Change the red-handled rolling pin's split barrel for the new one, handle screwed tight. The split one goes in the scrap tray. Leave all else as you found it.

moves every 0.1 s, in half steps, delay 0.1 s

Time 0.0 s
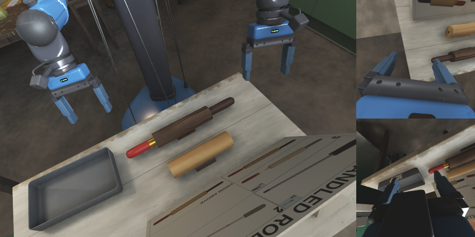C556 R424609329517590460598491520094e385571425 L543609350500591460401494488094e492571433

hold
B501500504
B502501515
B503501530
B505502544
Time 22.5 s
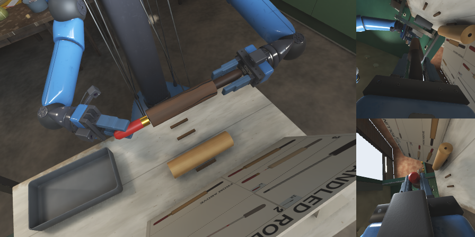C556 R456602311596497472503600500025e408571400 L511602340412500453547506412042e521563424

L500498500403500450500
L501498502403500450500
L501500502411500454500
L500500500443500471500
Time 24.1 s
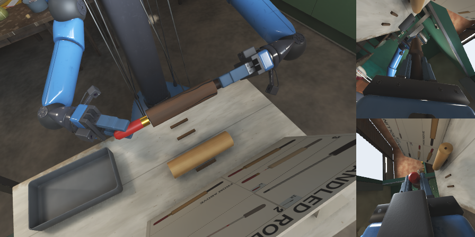C556 R456602311596497472503600500025e408571400 L511602340411500454535435432025e521563424

L500500500597498550500
L500498500597498550500
L500500500597498550500
L500500500597498550500
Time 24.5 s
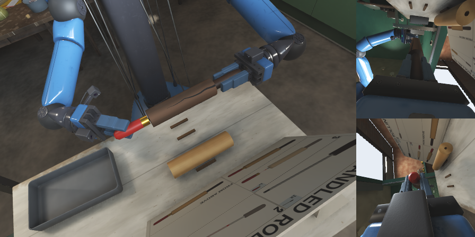C556 R456602311596497472503600500025e408571400 L511602340411500454546513412025e521563423

L500500500597498550500
L500500500597498550500
L500500500597498550500
L500500500597500550500
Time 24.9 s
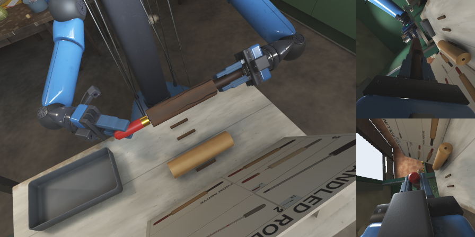C556 R456602311596497472503600500025e408571400 L511602340411500454530576442025e521562423

L500500500599500549500
L498498501599498549500
L498500501596498548500
L500500500596500548500
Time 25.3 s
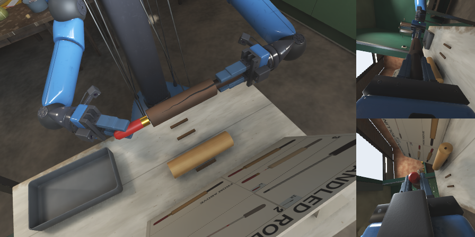C556 R456602311596497472503600500025e408571400 L511602340411500454489597520025e521563424

L500500500599500549500
L498500501599500549500
L498500501597500550500
L498500501596500548500
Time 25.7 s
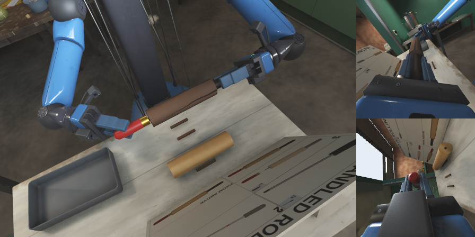C556 R456602311596497472503600500025e408571400 L511602340411500454459548577025e521563424

L498500501599500549500
L498500501599500549500
L498500501597500550500
L500500500597500550500
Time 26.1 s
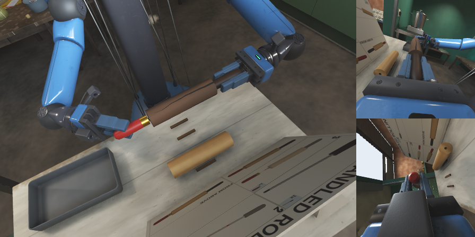C556 R456602311596497472503600500025e408571400 L511602340412500453456467584025e521563424

L500498500597500550500
L498498501597500550500
L498500501597500550500
L498500501597500550500
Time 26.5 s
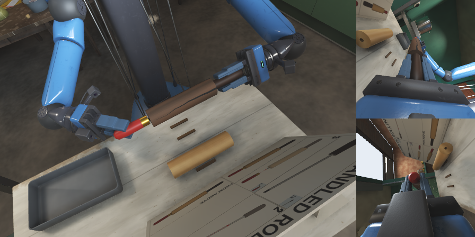C556 R456602311596497472503600500025e408571400 L511602340412500453482408535025e521563424

L498498501591500545500
L498498501557500529500
hold
L498500501503500501500
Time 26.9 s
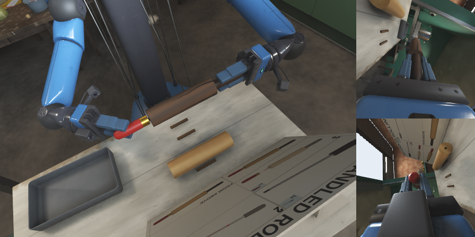C556 R456602311596497472503600500025e408571400 L511602340412500453509402483025e521563424

hold
L498500501500500500517
hold
hold
hold
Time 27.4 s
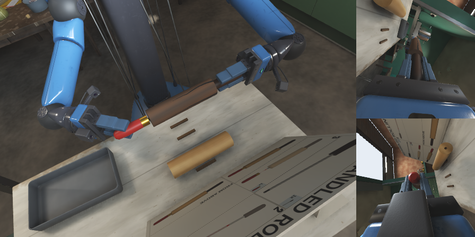C556 R456602311596497472503600500025e408571400 L511602340412500453509402483025e521563424

hold
L500498500
L500498500492500497500
L500498500459500478500
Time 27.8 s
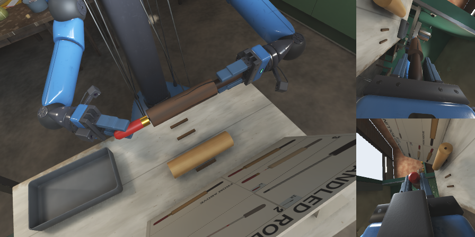C556 R456602311596497472503600500025e408571400 L511602340412500453508402483042e521563424

L500500500422500460500
L500500500405502452500
L500498500403502450500
L501498502403500450500
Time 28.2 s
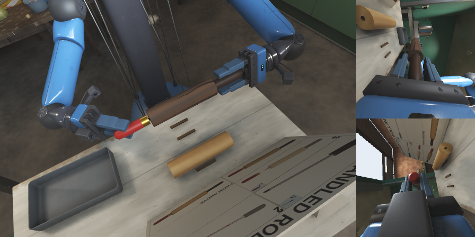C556 R456602311596497472503600500025e408571400 L511602340411500454479411540042e521562423

L499500503403500450500
L498500501403500450500
L500498500403500450500
L500498500403500450500
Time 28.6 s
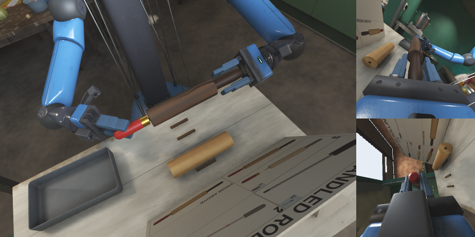C556 R456602311596497472503600500025e408571400 L510602340411500453455473585042e521563424

L500500500403500450500
L500500500403502450500
L501498502402502449500
L499498503403500450500
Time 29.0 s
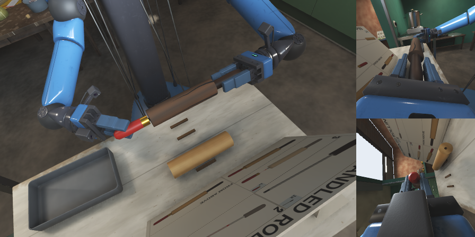C556 R456602311596497472503600500025e408571400 L511602340411500454461554575042e521563424

L498500501403500450500
L500500500403500450500
L500500500403500450500
L500498500403500450500
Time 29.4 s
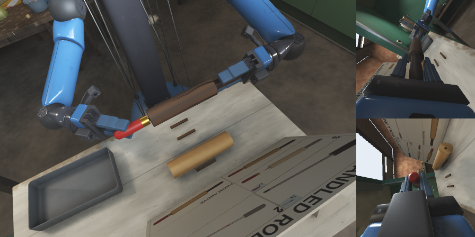C556 R456602311596497472503600500025e408571400 L511602340412500453492599514042e521563424

L500498500405500450500
L499500503405500450500
L499500503402502449500
L500498500402502449500
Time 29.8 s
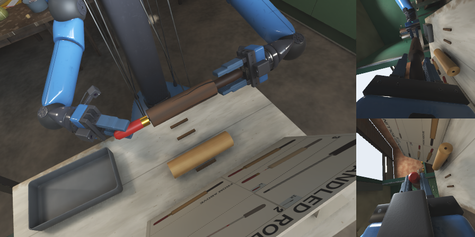C556 R456602311596497472503600500025e408571400 L510602340412500453529578445042e521563424

L500498500403500450500
L500500500403500450500
L501500502403500450500
L500500500403500450500
